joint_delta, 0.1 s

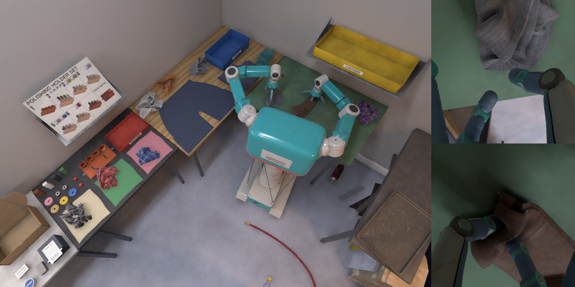R joints 81 25 -61 71 76 -95 -108, 539 -71 815, 1 0 -100, -97 22 -1, 5, tips 0 -12 124, 96 0 108, 0 7 123, -96 0 108. L joints 83 66 -60 119 -81 96 1, 404 229 913, 0 1 -100, 33 -95 -1, 21, tips 0 17 123, 90 0 114, 0 -17 123, -94 0 110. Torso joints 329. Base. Camera -753 -31 2350, 37 27 -89, 46 -89 -8

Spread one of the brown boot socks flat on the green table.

R496499497497498502498495t500516491i498500502m500483488r504500503 L500500500499500500499501t500501500i504500497m500500500r498500498 B500500500
